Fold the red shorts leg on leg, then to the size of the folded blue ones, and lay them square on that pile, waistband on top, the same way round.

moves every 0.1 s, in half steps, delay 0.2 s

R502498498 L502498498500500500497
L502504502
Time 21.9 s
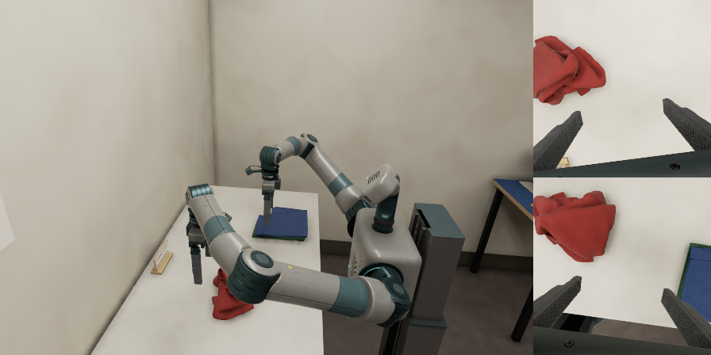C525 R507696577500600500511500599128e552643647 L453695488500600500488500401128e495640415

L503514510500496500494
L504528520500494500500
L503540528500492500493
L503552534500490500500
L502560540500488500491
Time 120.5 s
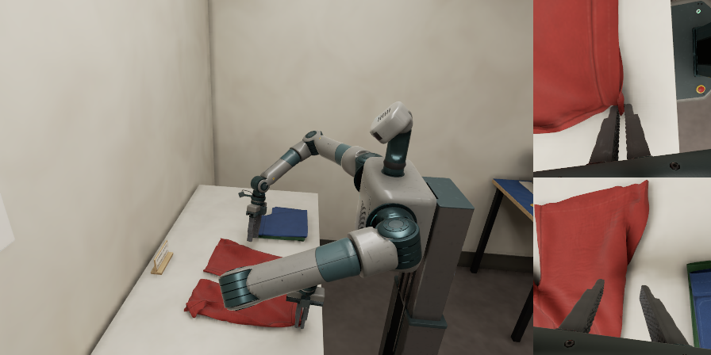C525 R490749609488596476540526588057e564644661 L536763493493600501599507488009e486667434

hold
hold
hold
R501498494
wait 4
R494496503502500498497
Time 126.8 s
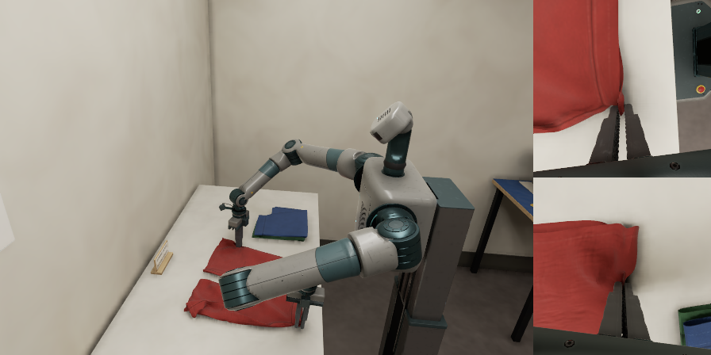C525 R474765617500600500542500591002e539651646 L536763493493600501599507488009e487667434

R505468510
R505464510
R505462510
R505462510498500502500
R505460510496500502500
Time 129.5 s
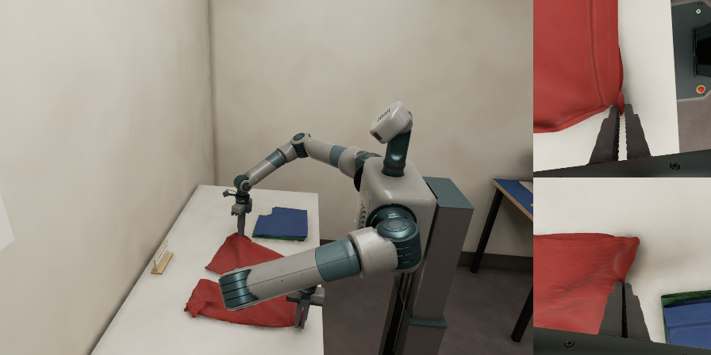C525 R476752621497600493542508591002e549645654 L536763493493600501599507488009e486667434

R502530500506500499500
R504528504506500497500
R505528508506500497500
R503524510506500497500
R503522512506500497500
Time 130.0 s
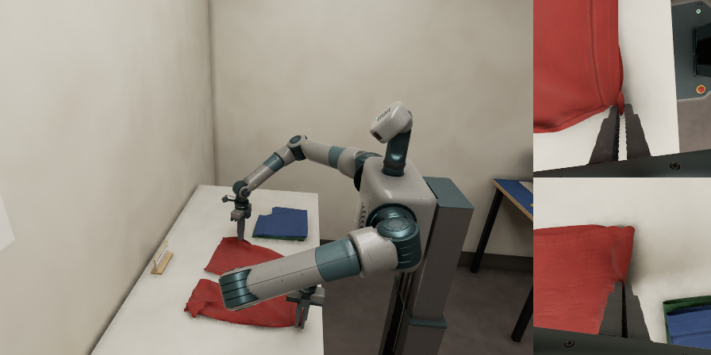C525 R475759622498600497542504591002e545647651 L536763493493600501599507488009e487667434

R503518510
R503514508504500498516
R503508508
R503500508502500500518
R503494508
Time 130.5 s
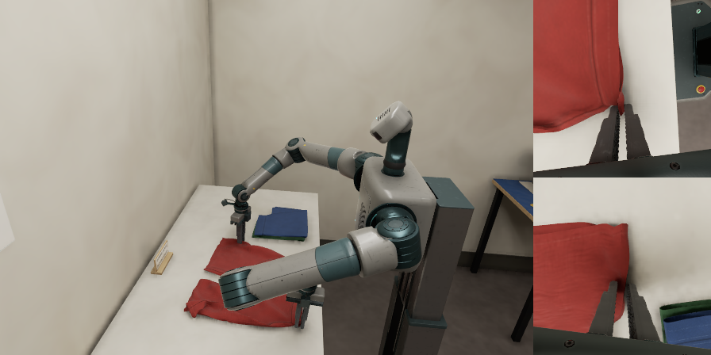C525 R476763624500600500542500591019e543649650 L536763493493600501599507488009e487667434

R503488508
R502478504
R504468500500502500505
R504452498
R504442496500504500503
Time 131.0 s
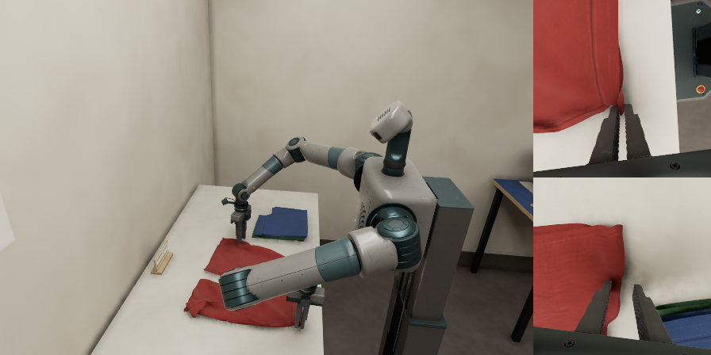C525 R476761625500600500542500591039e544648650 L536763493493600501599507488009e487667434

R504434496500504500500
R504434496500504500500
R504440498500504500500
R504450496e502474504
R504468498
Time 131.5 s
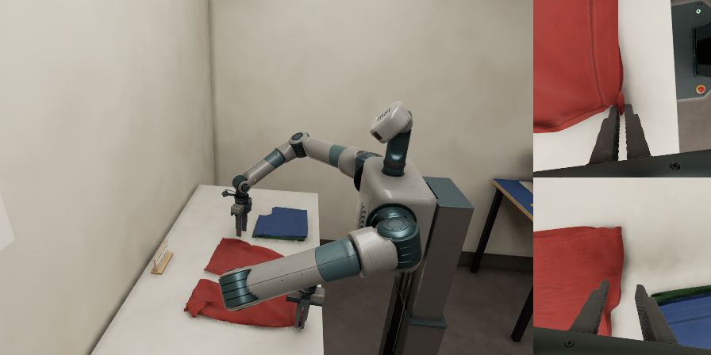C525 R476749625500600500544500590042e547643653 L536763493493600501599507488009e487667434

R502482498
hold
hold
hold
R499496486500502500500
R494492474
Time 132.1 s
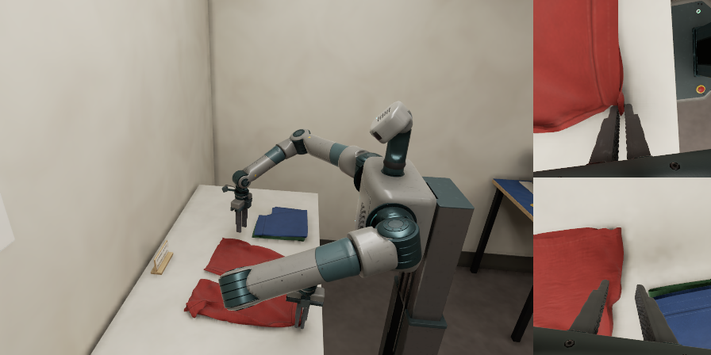C525 R476745625500600500545500589042e548640654 L536763493493600501599507488009e487667434

R486490461500504500500
R483488451500506500500
R478488442500508500500
R478488434500508500503
R475488428500508500500
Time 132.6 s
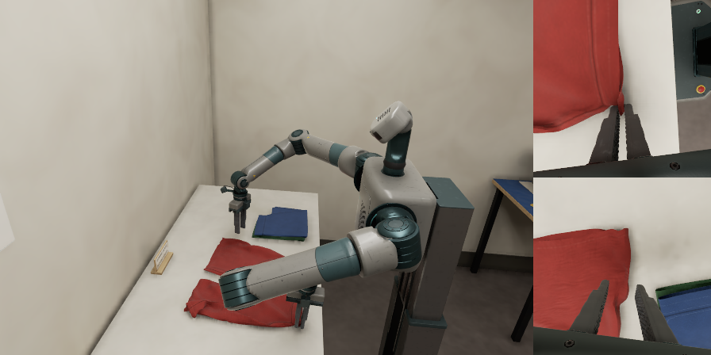C525 R474744619500600500547500588042e544640651 L536763493493600501599507488009e487667434

R472488420500508500500
R468488415500510500500
R467486409500512500500e435498448
R465488405500512500500
R464488399500512500500
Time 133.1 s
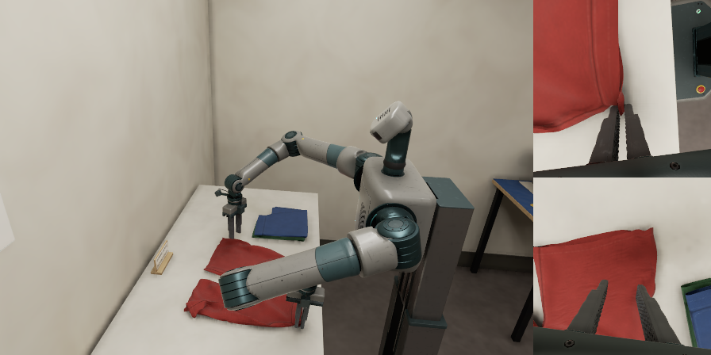C525 R468742604500600500553500585045e534640644 L536763493493600501599507488009e487667434

R464488395500512500500
R464490393500512500500
R464494391500514502500
R461494387500514502500
R463496385500514502500
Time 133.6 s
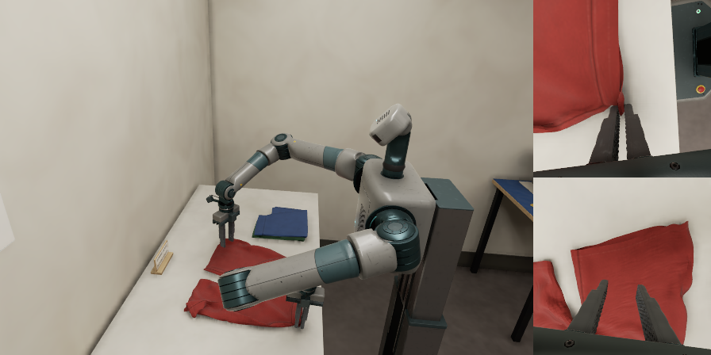C525 R460741584500600500560500580045e521640631 L536763493493600501599507488009e486667435

R463496385500514500500e437504408
R463500385500514500500e441510405
R463500387500514500500e445512403
R465506387500512502500e448520400
R465506389500512502500e457518404
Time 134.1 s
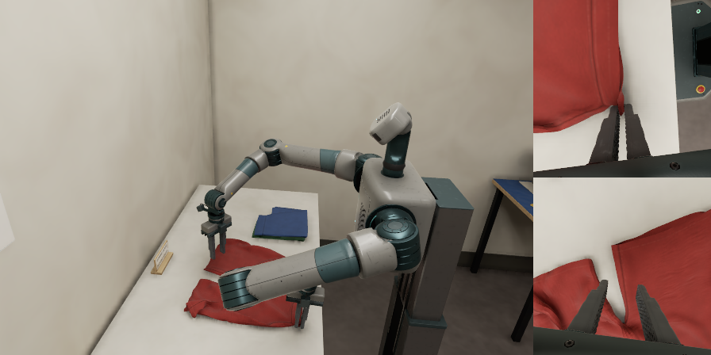C525 R452740561500600500568500574045e509641614 L536763493493600501599507488009e486667435

R466506391500512502500e461520401
R468510395500512502500e462524397
R470510398500512500500e468524399
R471512402498512500503e472524400
R473510406498512502500
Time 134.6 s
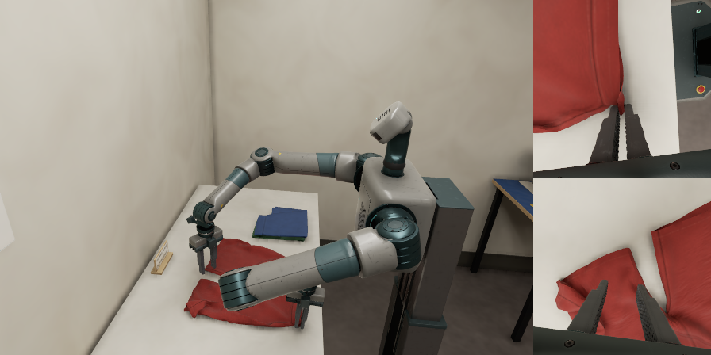C525 R446742541500600500573500568045e502644598 L536763492493600501599507488009e487667435

R476512412500510502500
R478512420500510502500
R481512425500508502500
R482512433500508502500
R484510441500506502500
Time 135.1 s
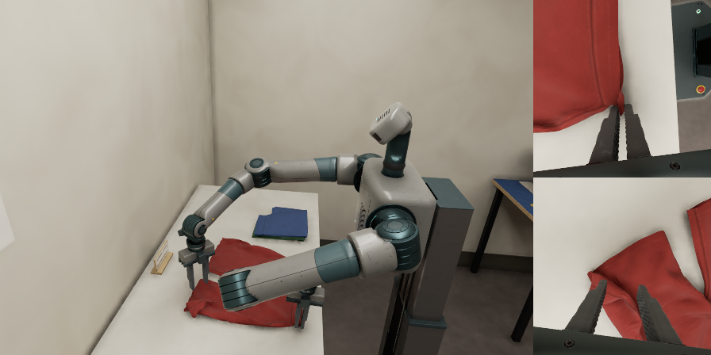C525 R439745521500600500579500562048e497649575 L536763492493600501599507488009e486667435

R487508451500506500500
R490506461
R496504474
R499500486498502502500
hold
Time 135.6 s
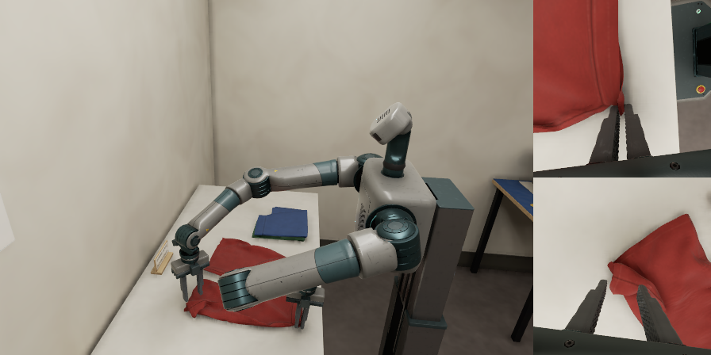C525 R436747511500600500581499558048e496652565 L536763492493600501599507488009e486667435

R502498500
hold
hold
hold
hold
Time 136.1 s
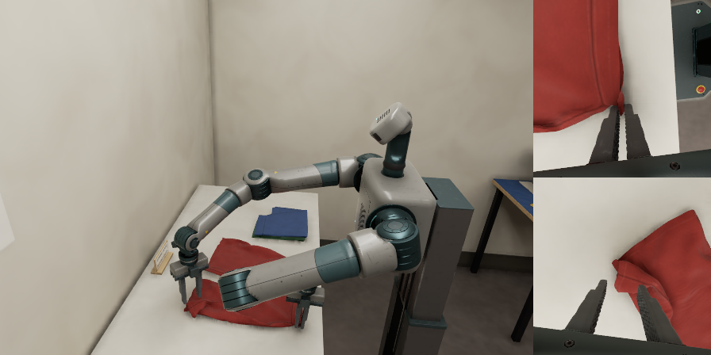C525 R436748509500600500582500558048e496653563 L536763492493600501599507488009e486667435

R502498504
hold
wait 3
R502506502
R502514502
R502526500
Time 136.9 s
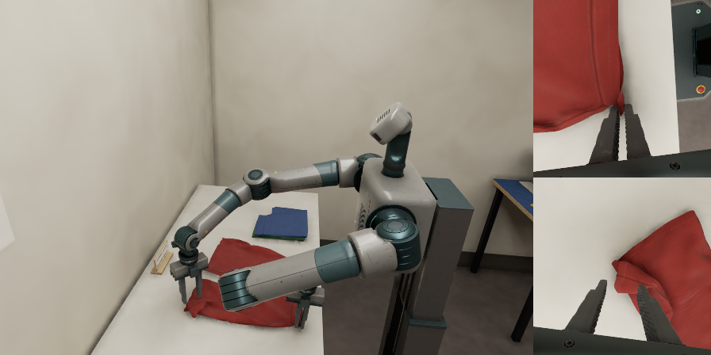C525 R436748509500600500582500558048e496653563 L536763492493600501599507488009e486667435

R500532500
R500540500
R500542500
R500544500
R500542500500500500497
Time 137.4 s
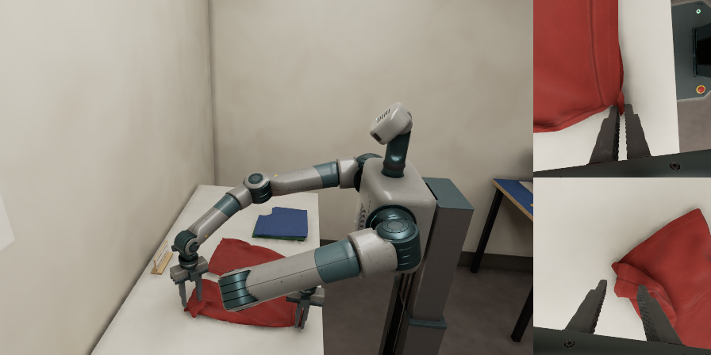C525 R435754509500600500582500558048e497658560 L536763492493600501599507488009e486667435

R498534500
R500528500
R502516500
hold
hold
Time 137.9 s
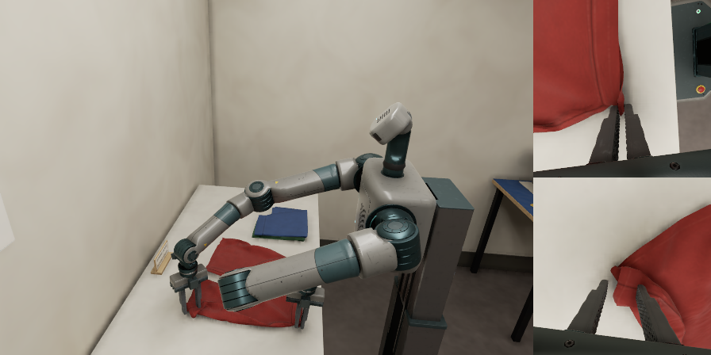C525 R434762509500600500582500558045e499663556 L536763492493600501599507488009e486667435

hold
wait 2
R504498502500500500495
R504500502500500500489
R504500504
R506500503500500500492
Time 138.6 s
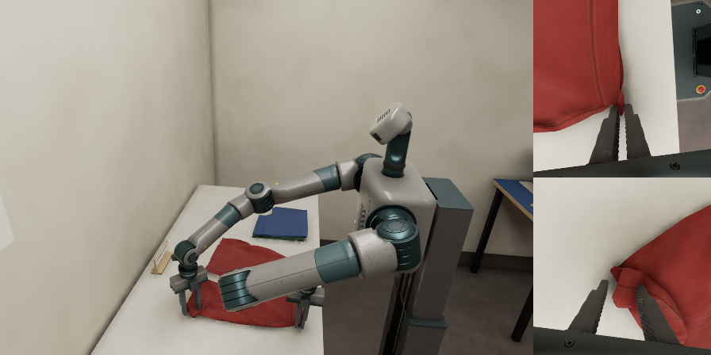C525 R434763509500600500582500558040e499663556 L536763492493600501599507488009e486667435

hold
R506500503500500502495
hold
R506500503500500500493
R504498502500500500500
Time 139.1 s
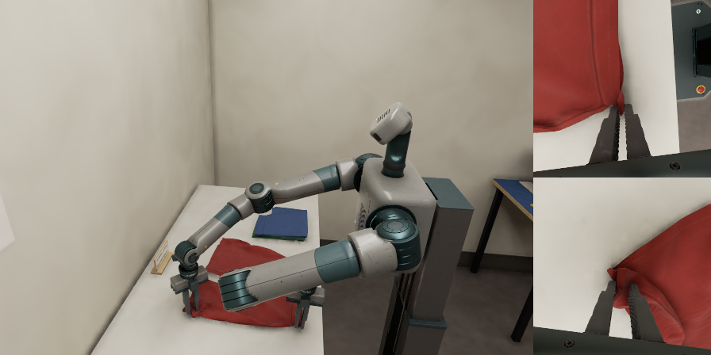C525 R435763509500600500582500558021e499663557 L536763492493600501599507488009e486667435

R506498503500500500493
R506498503500500500493
R509498505
hold
hold
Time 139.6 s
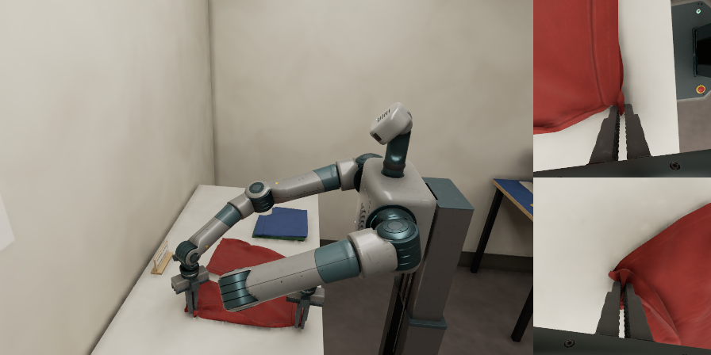C525 R435763510500600500582500558007e499663558 L536763492493600501599507488009e486667435

hold
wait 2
R502492502 L502494502500504500500
R500484502500502500500 L502490502500508498500
R500474502 L502484504500512498500
R498466502500504500500 L502480504498516496500
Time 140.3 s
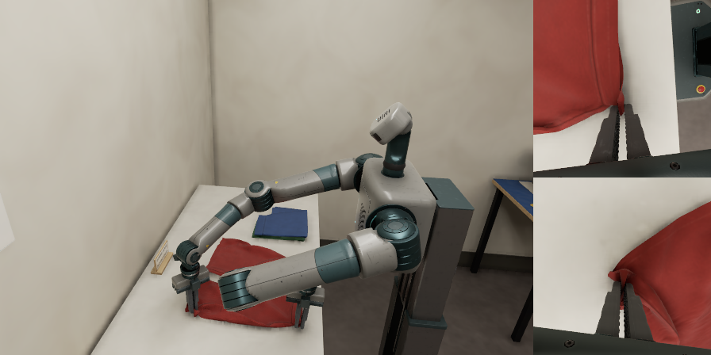C525 R436763510500600500582500558006e499663559 L536763492493600501599507487009e486667435

R498460502 L505476506498518496500
R498456502500504500500 L505472506498522496500
R498452502500506500500 L503470508500524496500
R496446504500506500495 L503468510499526494500
R496442504500506500500 L503466512497528494500
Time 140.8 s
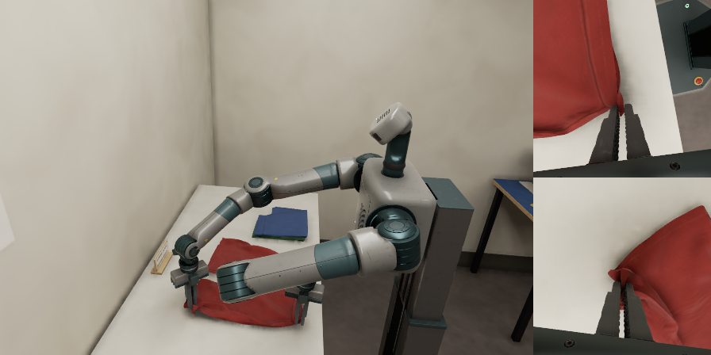C525 R435756510500600500583500556006e498659560 L536759493495600501597505476009e485662436

R500440504500506500500 L505466512497530494500e488444519
R500438504500508500500 L505464512497532494500e490442523
R503436506500510500500 L505464514498534496500e490444523
R503434512500510500500 L505464514500534498500e492444525
R506432518500510500500 L505464516500536498500
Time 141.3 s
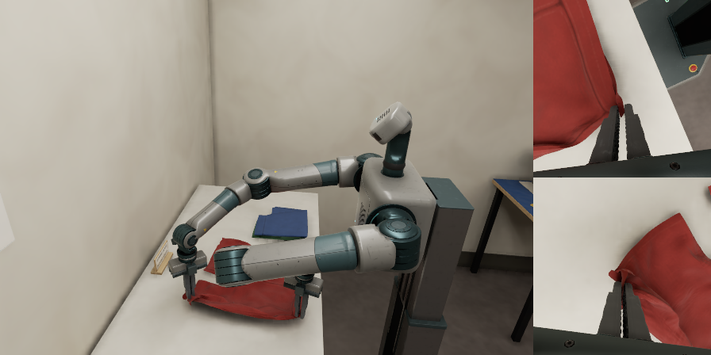C525 R434745511500600500586500552004e496652564 L536752495499600500590501456009e483652440

R506430524500510500500 L506464518500536500500
R507430527500510500500 L508464519500538500500
R507430531500510500500 L506464522500538500500
R507432531500510500500 L506466522498538500500
R507434533500512500500 L506468522498536500500
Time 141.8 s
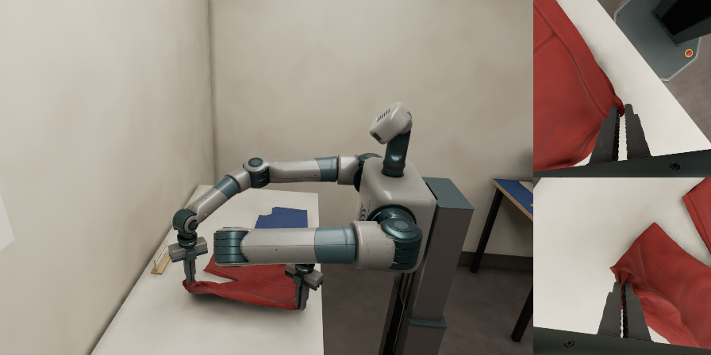C525 R435730516500600500589500545004e496641572 L537745499499600501574501433010e482640448

R507438533500512500500 L508472519498536498500
R507440535500512500500 L508474519500536498500e505454530
R507444535500510500500 L508476519500536498500
R508446537500510500500 L506476522500534500500
R510450537500510500500 L506478520500534500500
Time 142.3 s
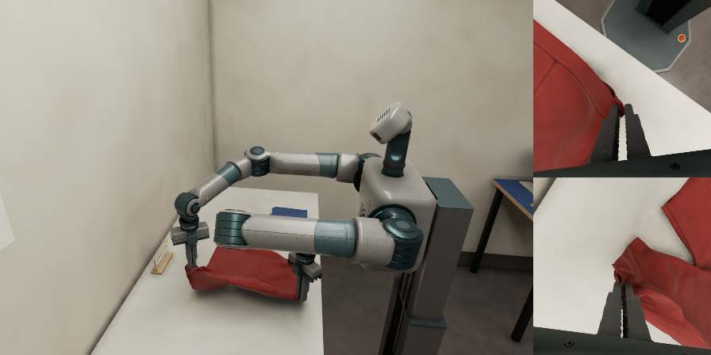C525 R436718522500600500592500538004e497633580 L538739503500600500555500416010e482631455

R510454539500512500500 L506480520500532500500
R510456537500510500500 L508482517500530498500
R510460537500510500500 L508484517500526500500
R507464535500508500500 L507486515500526500500
R507468533500508500500 L509490513500524500500
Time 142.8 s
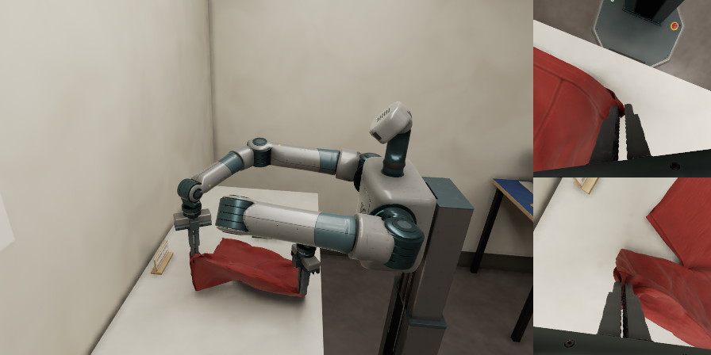C525 R438709530500600500595500532004e499627588 L538735507499600500535500406010e483625461

R507472529500508502500 L507490511500520498500e505478512
R506476526 L507492509500516498500
R506480520500506502500 L507492507500514498500
R503486512500504500500 L507496505
R501490506
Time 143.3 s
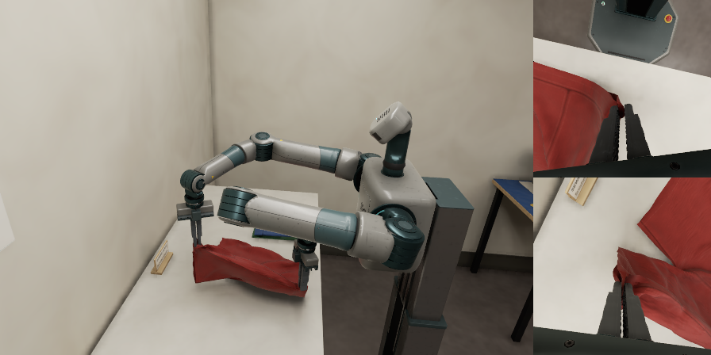C525 R439705536500600500596500528004e500625593 L539733510499600500523500403010e484621464

hold
hold
hold
hold
hold
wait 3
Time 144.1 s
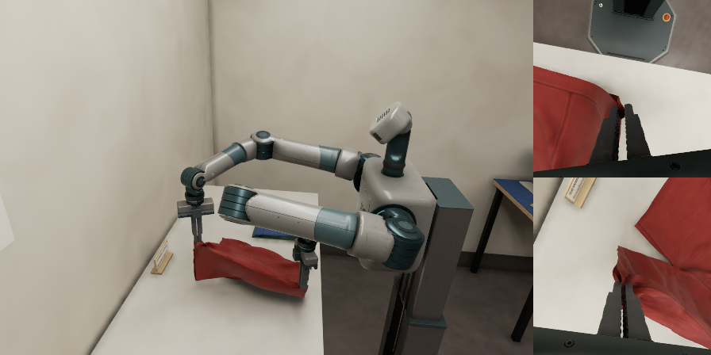C525 R439703537501600500596500527004e501624595 L539733511500600500520500402010e485620465

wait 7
B500497500
B499488500
B497475500
B495460501
B494449500
B493441500
B493437500
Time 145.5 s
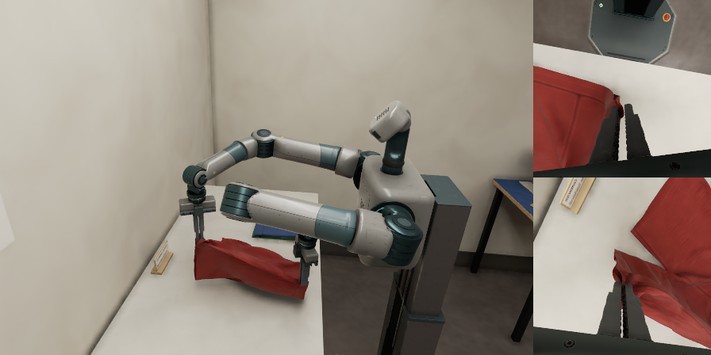C525 R442703547501600501596499527004e504624609 L542733521500600501520501402010e488620480

B493437501
B494442501
B494450500
B495461500
B497474500
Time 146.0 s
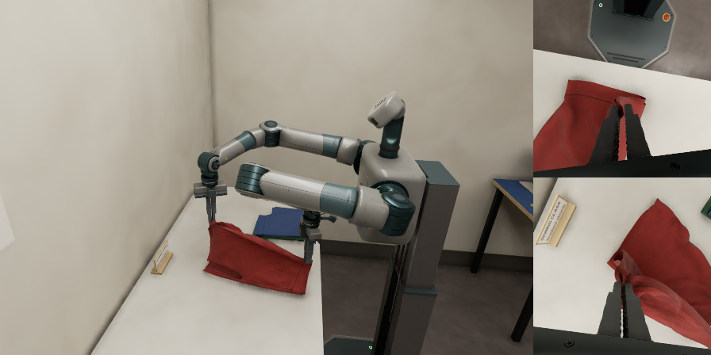C525 R448703577500600500596500527004e510624634 L548733551499600500520500402010e494620505

R499498492 B499488500
hold
hold
hold
hold
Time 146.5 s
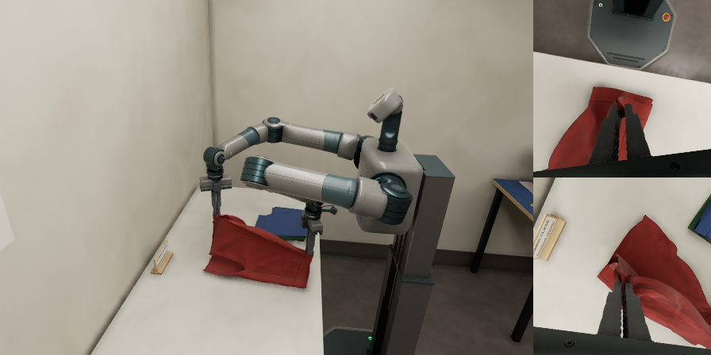C525 R451703588500600500596500527004e512624645 L551733563499600500520500402010e497620516

hold
hold
hold
hold
hold
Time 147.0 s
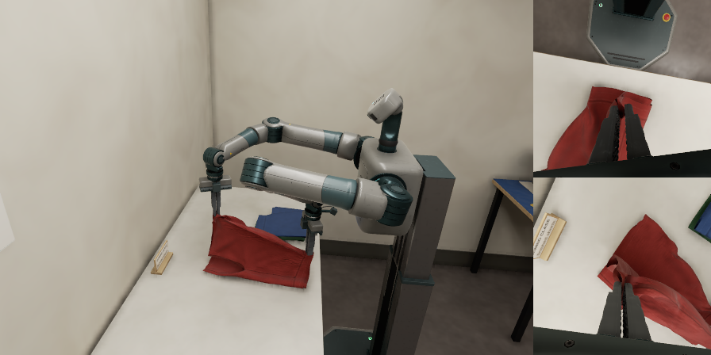C525 R451703588500600500596500527004e513624646 L551733562500600500520500402010e497620517

R502498498500500500500 L502498498500500500500
hold
hold
R502498500
hold
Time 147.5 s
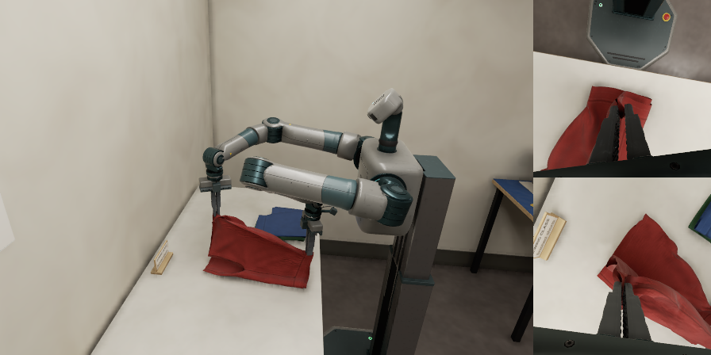C525 R451703588501600500596499527004e513624646 L551733562499600500520500402010e497620517

hold
hold
hold
hold
hold
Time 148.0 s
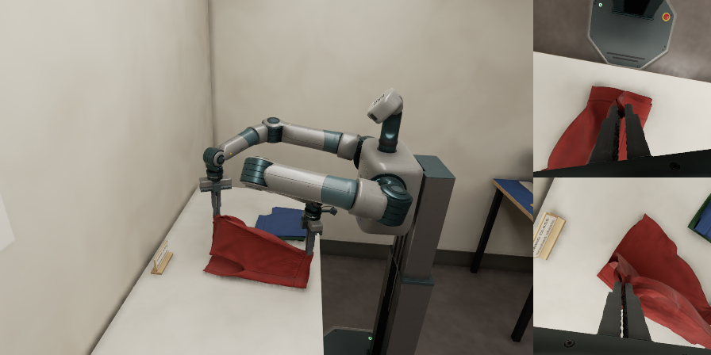C525 R451703588501600500596499527004e513624646 L551733562499600500520500402010e497620517

hold
hold
hold
hold
hold
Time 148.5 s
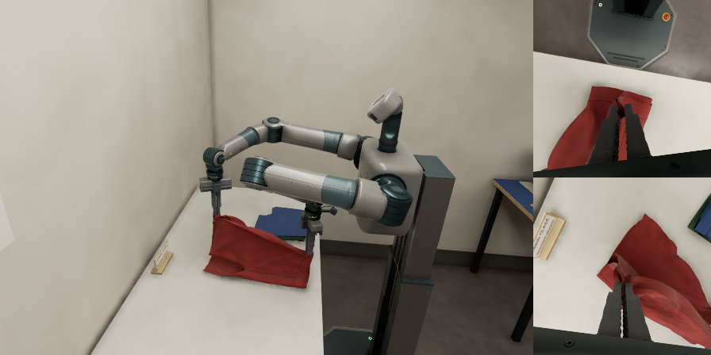C525 R451703588501600500596499527004e513624646 L551733562499600500520500402010e497620517

hold
hold
hold
hold
hold
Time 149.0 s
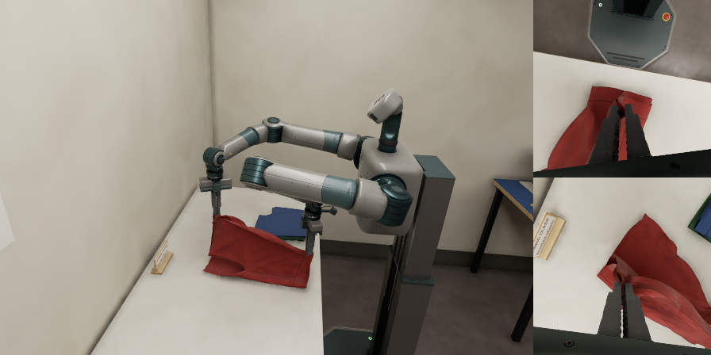C525 R451703588501600500596499527004e513624646 L551733562499600500520500402010e497620517

hold
R497490492 L501490494500502498500
R497484486 L501480488
R494474476500502502500 L498470482500506496500
R491468471 L500464474499508494500
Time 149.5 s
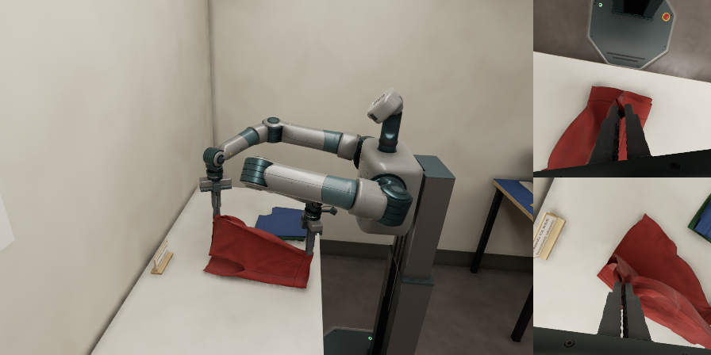C525 R451703588501600500596499527004e512624645 L551732562500600500519500402009e497619516

R490464463 L497460468499510492500
R490464457500502500500 L495456464501512490500
R487466451500504500500 L494458460501514488500e503454427
R487470449 L494462456499514488500
R485476447500504502500 L492470453499514488500
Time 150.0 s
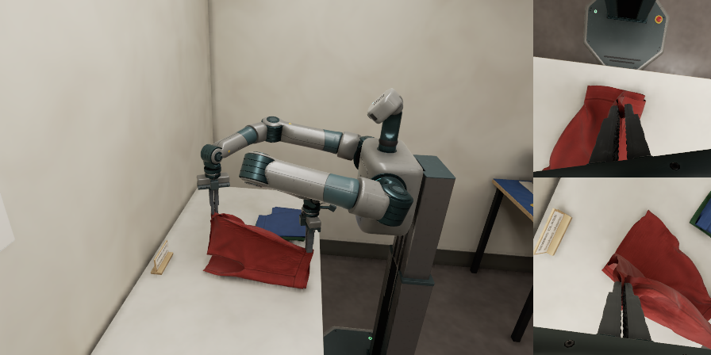C525 R449697581501600500597499526004e511621638 L549725557504600500513499401009e497611505

R487484447500504502500 L491478451499514488500
R487492445500504502500 L491486449501518488500
R487498443500504502500 L491494447501520488500
R487504445500504502500 L491500447501524490500e505498427
R487508447500504500500 L493506446501524490500e506502431
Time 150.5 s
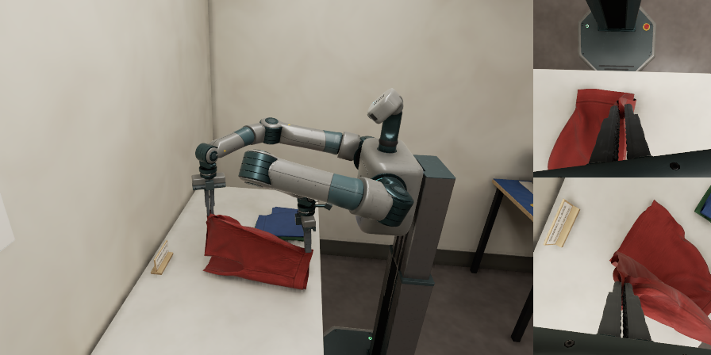C525 R446694571501600500597499524004e509620627 L547720547512599499502499400009e497606490

R490512453500504500500 L493508452501522490500e506506441
R492514457 L496510456501520490500
R493514465500504502500 L494510462501516492500
R495514472 L497512470501512494500e501530450
L500508480500508496500e501526468
